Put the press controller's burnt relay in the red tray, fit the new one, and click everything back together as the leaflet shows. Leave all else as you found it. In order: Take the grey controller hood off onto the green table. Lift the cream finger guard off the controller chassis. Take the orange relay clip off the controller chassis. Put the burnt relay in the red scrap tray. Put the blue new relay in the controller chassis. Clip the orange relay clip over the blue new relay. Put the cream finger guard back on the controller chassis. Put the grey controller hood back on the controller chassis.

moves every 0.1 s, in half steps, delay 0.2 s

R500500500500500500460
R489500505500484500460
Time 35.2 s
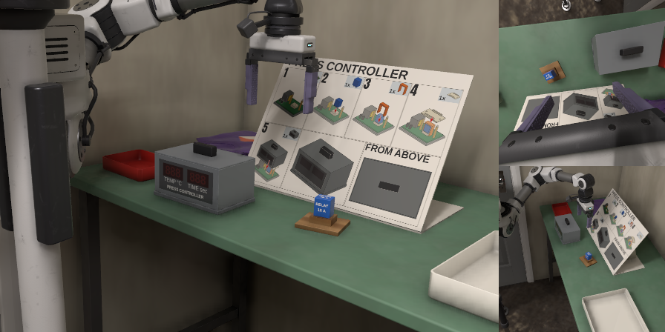C516 R518552524499600500418500557110e432519541

R470500510500462498460
R458500514500446498500
R453500516500438500500
R453502518500438500460
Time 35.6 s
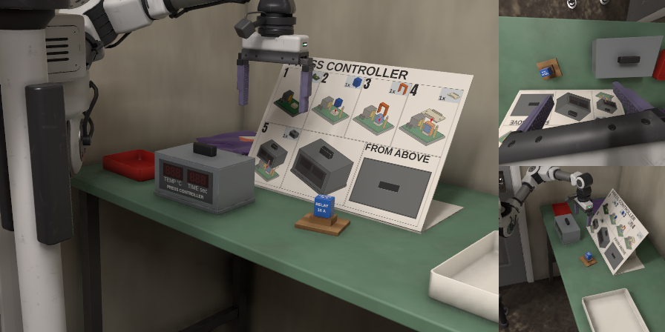C516 R513552526500600500407500536096e425517540

R453502518500438500460
R451502516498436500472
R451502516498436500500e449498487
R453504518500438500500e453510492
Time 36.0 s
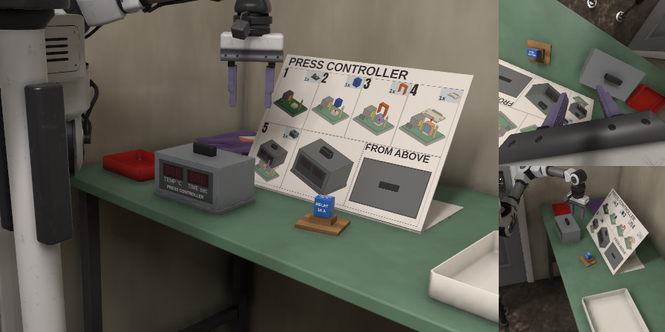C516 R501553530500600500402500483039e413513536

R453508518500438500500
R453514518500438500500
R451518518500438500500e450496479
R458524514498446500500e461520493
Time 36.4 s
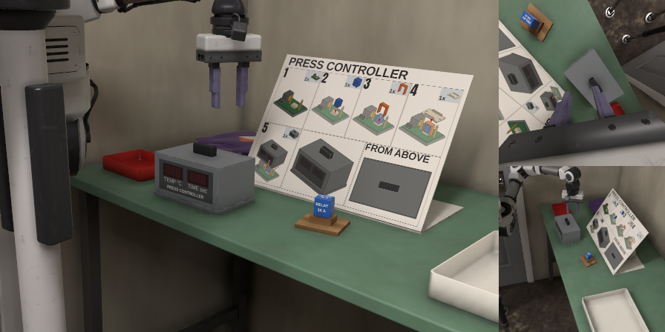C516 R492554534501600500417501445039e402514533

R470532510498460500500e471532502
R483528506500476500500
hold
hold
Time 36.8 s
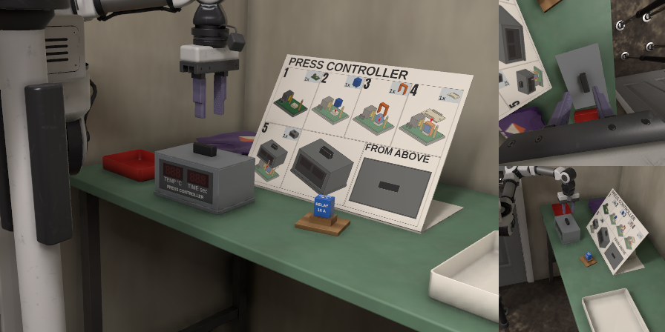C516 R485560536500600500438500421039e395518532

hold
R500504500
R496522499
R494544499
R494558497
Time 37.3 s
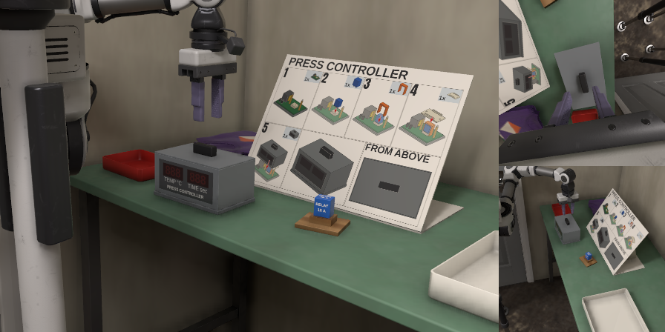C516 R485561536500600500438500421039e394519532

R498560498
R498548500
R500534500
R500518500500498500500
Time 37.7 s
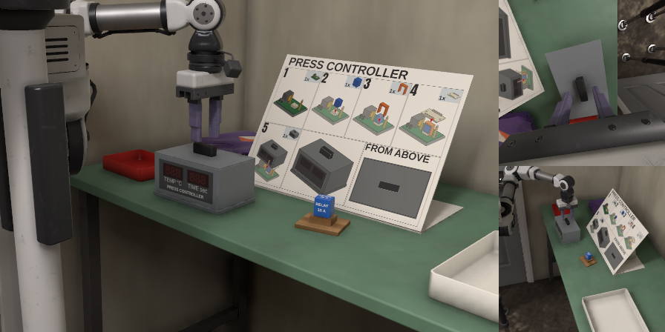C516 R484574536500600500438500422039e393524533

hold
hold
hold
R500500500500500500461
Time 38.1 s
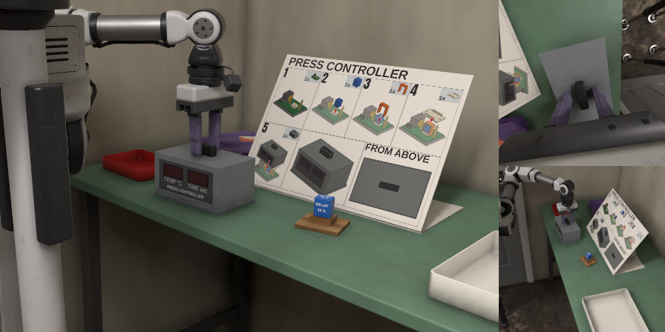C516 R484576536500600500439500421039e392525534

hold
hold
hold
hold
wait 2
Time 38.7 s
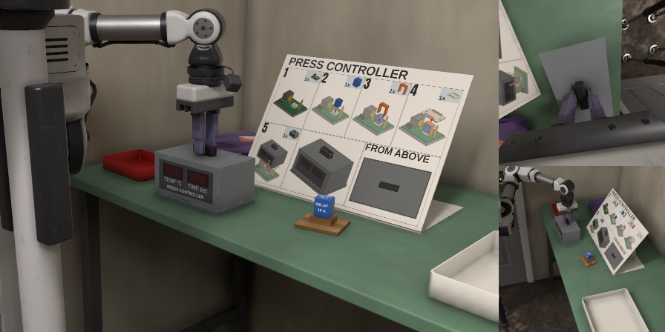C516 R484576536500600500439500421016e392525534

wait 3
R500490500
R500478500
R500456500
R500436500
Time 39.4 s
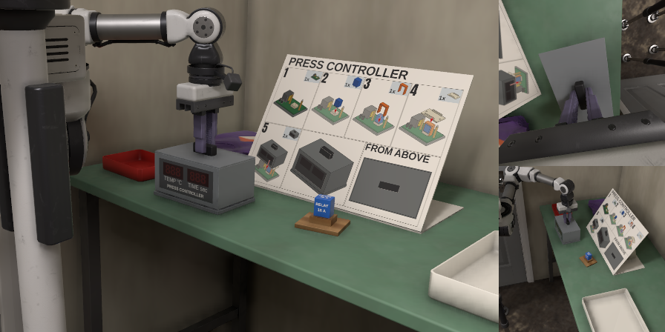C516 R484574536500600500439500421015e393524533

R505420495500504500500
R516414488500510500500
R539428469500522500500
R561450452500534500500
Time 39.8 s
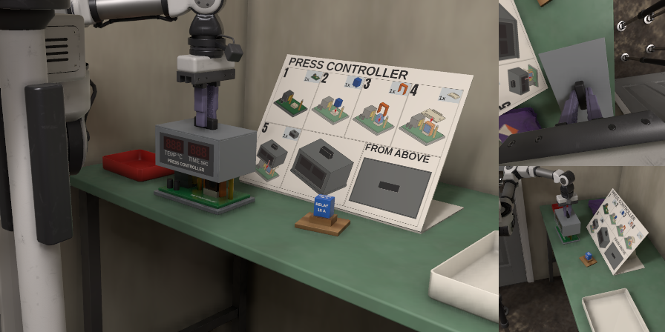C516 R485558535501600500436500423015e395517532

R575470442500542502500
R581484438500544500500
R583494437500546500500
R584498435500546500500
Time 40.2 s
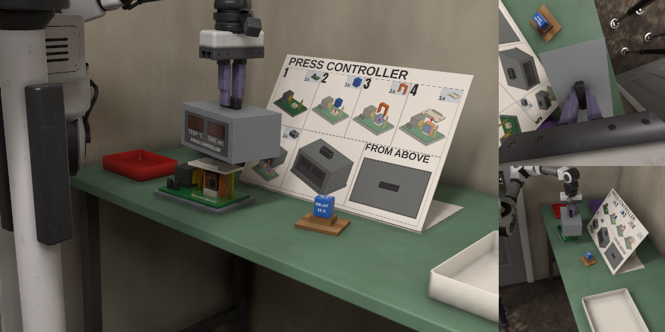C516 R503551521500600500414500449015e412513536

R584502435500546498500
R583504437500546498500
R581506436500546500500
R582510434500546500500
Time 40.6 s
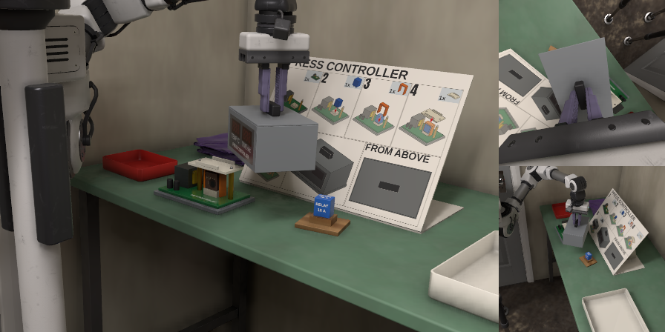C516 R521551507500600500402500481015e434513538

R584512435500544498500
R581516436500544498500
R581522438500544498500
R581528438498544500500
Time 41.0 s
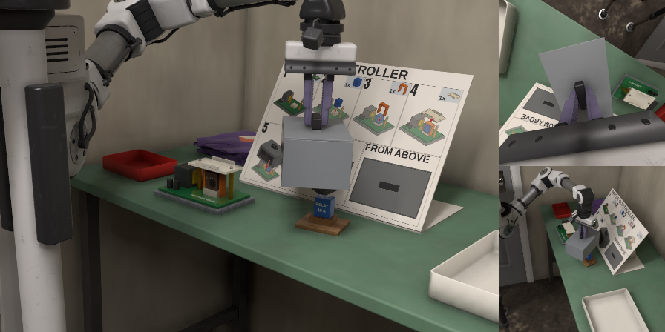C516 R536554494500600500401500511015e457515535

R577536440498542500500
R572546443500540498500
R563560452500534498500
R550572462500528498500
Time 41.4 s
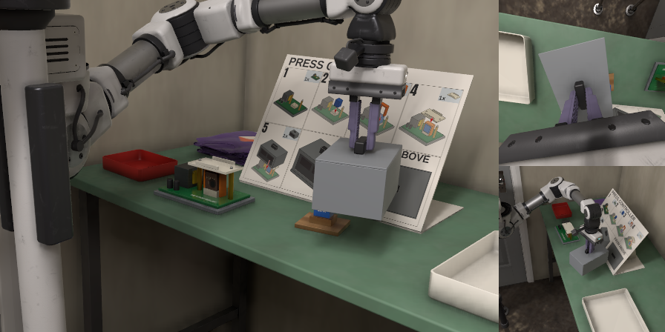C516 R555564479500600500411500545015e476520529

R531570478500516500500
R513556492500508500500
R504538499
R500522502
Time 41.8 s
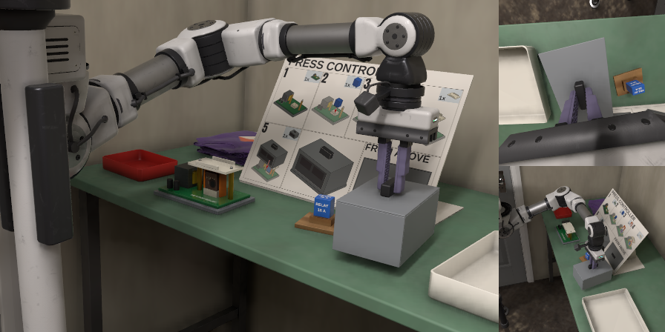C516 R560577475500600500416499554015e485528526

R500510502
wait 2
R500502500500500500516
hold
R500500500
hold
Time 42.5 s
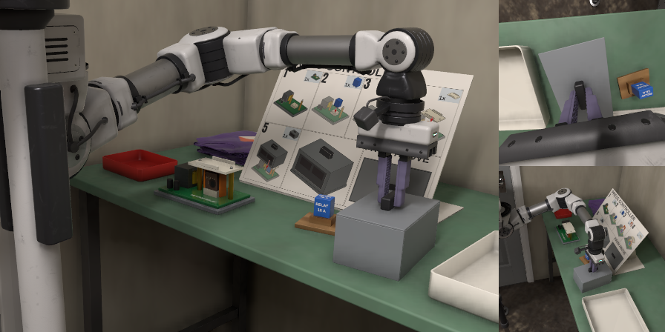C516 R560579475500600500416500555015e485529526

hold
hold
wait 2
R495478503500498500538
R489456509500494500500
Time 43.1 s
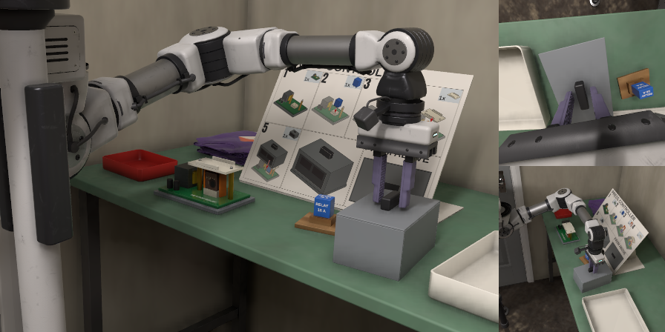C516 R560579475500600500416500555031e485529526

R471450522500482500500
R448458539500470500500
R432472555500460500500e420470538
R423486560500454500500
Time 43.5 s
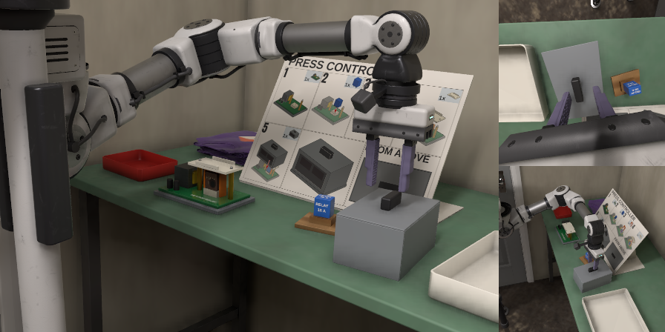C516 R554570480500600500410500543063e478524529

R419494562500450500500
R417498563500450502500
R417502563498452502500
R419502564500452500500
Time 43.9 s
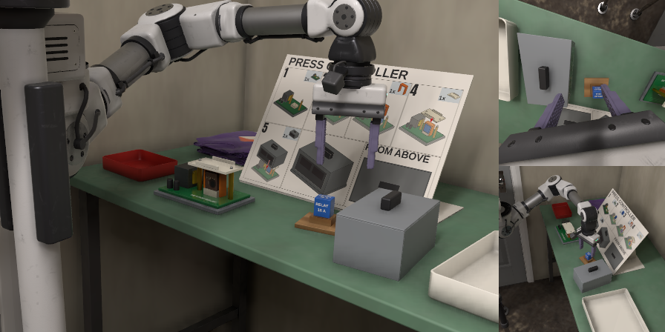C516 R539568492501600500401501513069e457520538

R419502564500452502500
R419502562500452502500
R419506564500450502500
R419506564500450500500
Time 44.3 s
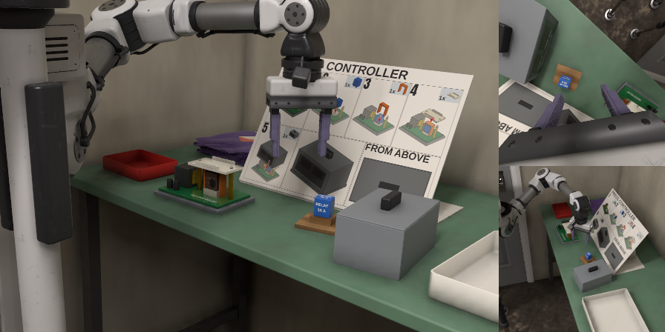C516 R520568508501600500404500473069e434519541

R419508562500452500500
R421510562500454502500
R423514560500454502500e410498476
R428518557500456500500
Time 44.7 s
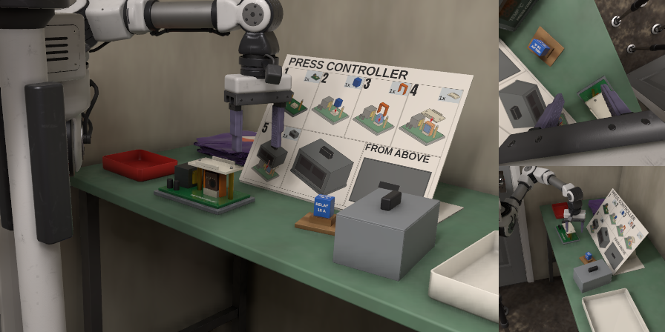C516 R502570521500600500420500440069e412519539

R446524543500468500500
R466526528500480500500
R484516514500490502500
hold
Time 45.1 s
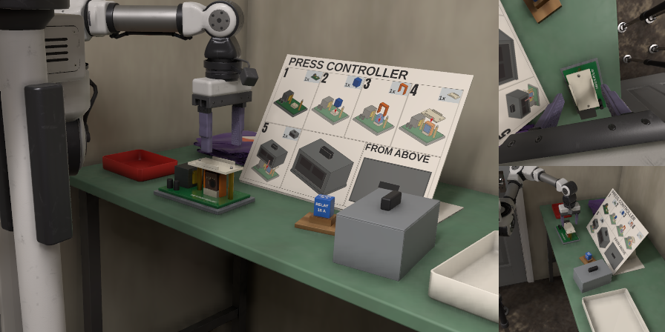C516 R491574530501600500436500423069e398521535

R500500500
hold
R500502500
R500516500
R500528500
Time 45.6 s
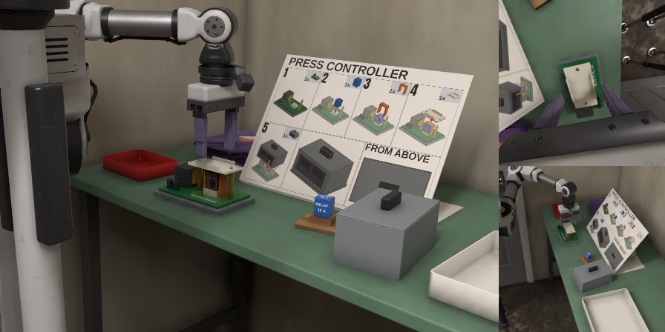C516 R489575532500600500438500421069e398521535

R500528500
R500522500
hold
R500504500
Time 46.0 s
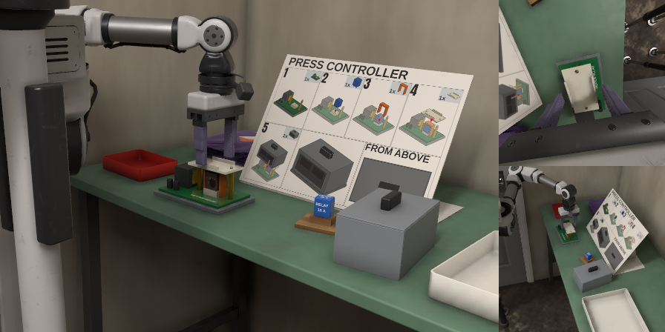C516 R489581532500600500438500421069e398523536

hold
hold
R500500500500500498460
R500500500500500498460
R500500500500500500460
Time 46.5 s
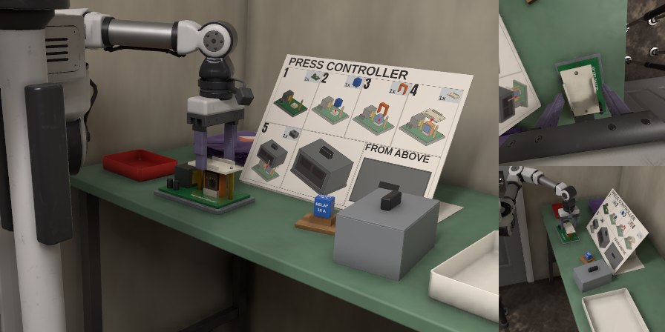C516 R489582532500600500438500421069e397524536

R500500500500500500460
R500500500500500500460
R500500500500500500490
R500500500500500500490
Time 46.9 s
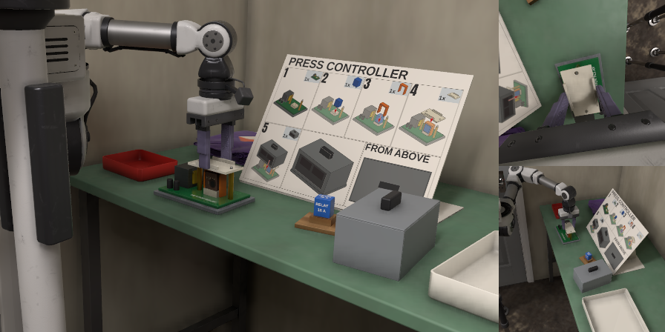C516 R489582532501600500438500421051e397524536

R500500500500500500490
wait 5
R500490500
R502476498
R507458493
R514448484
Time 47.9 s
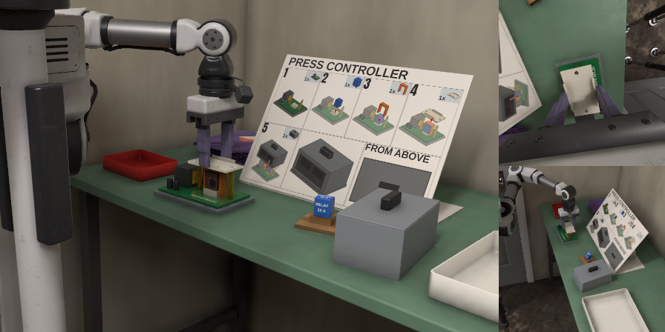C516 R490578531501600500438500421051e397523535

R533458466e540502518
R552480446e565508527
R564506432e580496523
R566524428e584496520
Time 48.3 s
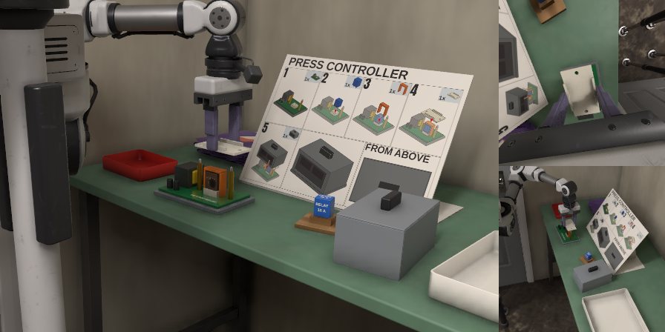C516 R498571522500600500439500421051e406521538

R559550437e583532527
R547576450e569550528
R528590470e544548520
R512590485
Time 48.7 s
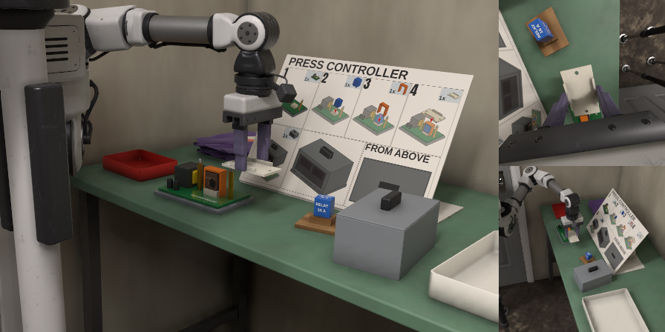C516 R509581511500600500439500421051e423526543

R505574495
R502552500
R500530500
R498518500
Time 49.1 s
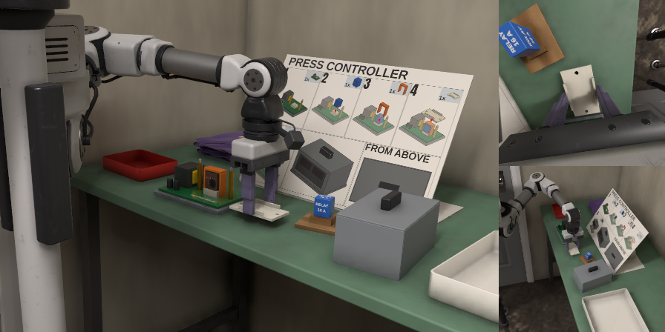C516 R510598509500600500438500421051e426533545

hold
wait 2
R500502500498500500516
hold
hold
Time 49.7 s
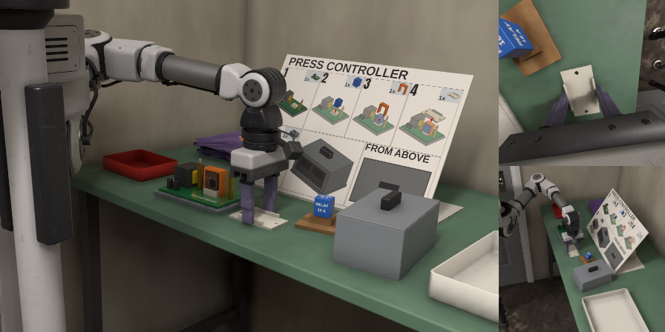C516 R510599509500600500438501421051e426534546

R500500502
hold
hold
hold
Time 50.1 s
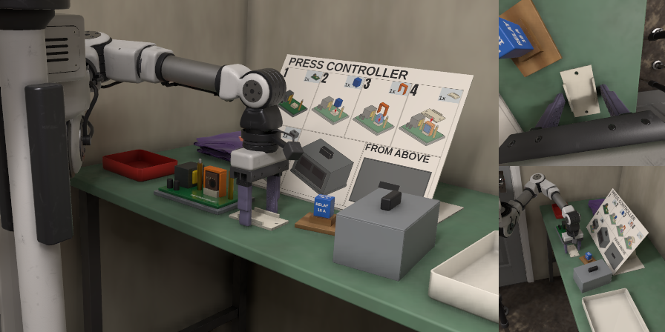C516 R510600509501600500438500421067e426534546

hold
R498476502
R495450505
R486430516
R472422528502500500500
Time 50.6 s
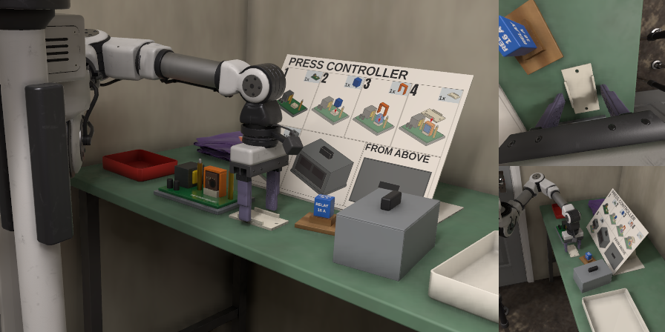C516 R510594509501600500438500421067e425532545

R455432546
R443450561
R436470568500500502500
R436488568
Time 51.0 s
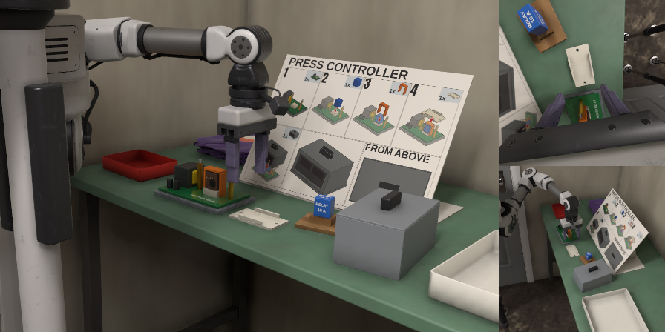C516 R501580519501600500438501421067e412527542

R448500556
R464506540
R483506520
R495502507
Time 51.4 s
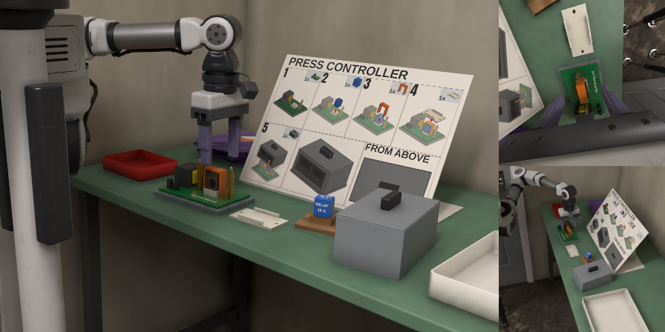C516 R490579531500600500438500421067e399530539

hold
R500500500
R500502498500500500470
R500514498
R500524500
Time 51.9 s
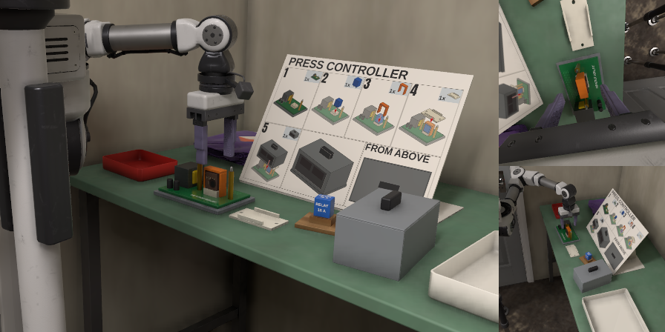C516 R489579532500600500438500421067e398531538

R500524500
R500518500
hold
hold
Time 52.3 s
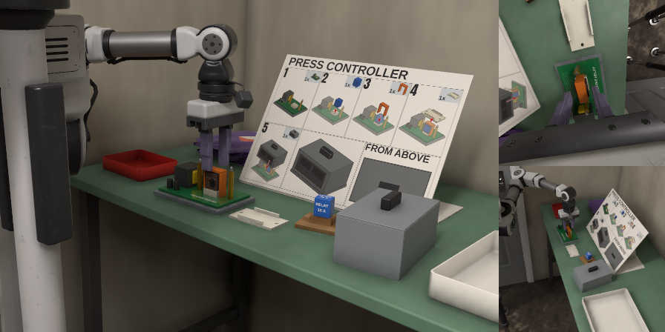C516 R489584532500600500438500421037e398533539

hold
R500500500500500500463
hold
hold
hold
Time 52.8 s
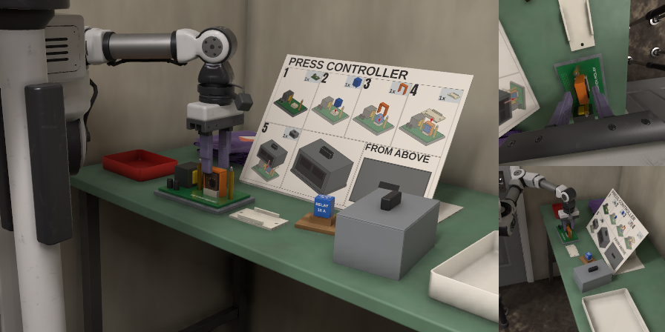C516 R489584532500600500438500421020e398533539

hold
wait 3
R500492500
R500478500
R500458500
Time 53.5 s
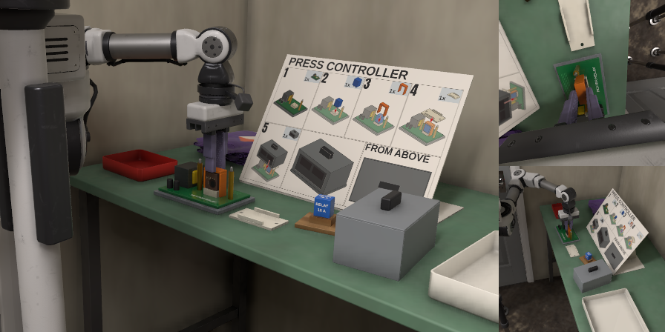C516 R489584532500600500438500421017e398533539

R500440500
R504428499
R512426498
R539446493
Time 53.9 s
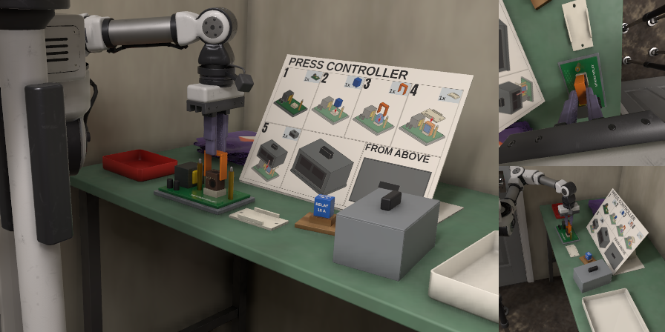C516 R490569531501600500438500421017e399527538

R566472489
R588500488
R597520487
R588544488
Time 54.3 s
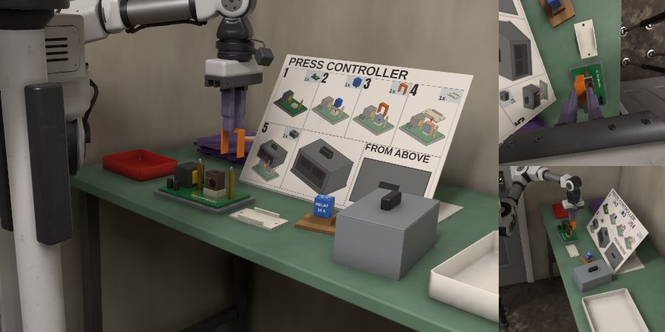C516 R502564529500600500438500421017e413521540

R574564488
R551578493
R531582496
R514568498
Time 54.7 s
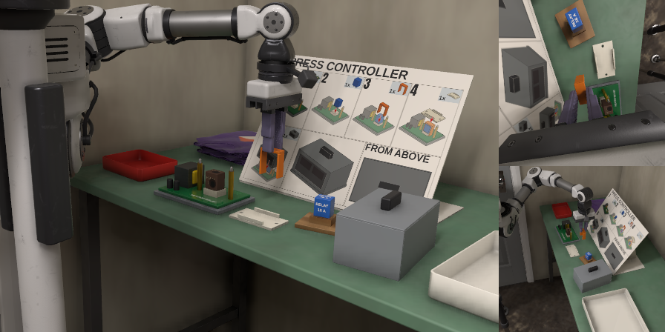C516 R519579527500600500438500421017e428525543

R504546499
R500528498
R500516500
R500508500
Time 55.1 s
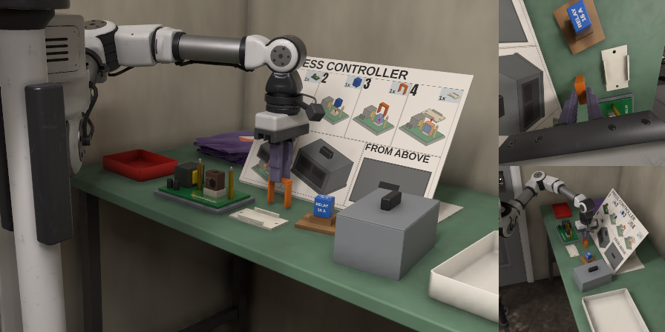C516 R520588526500600500438500421017e430530545

hold
hold
R500502500498500500516
hold
hold
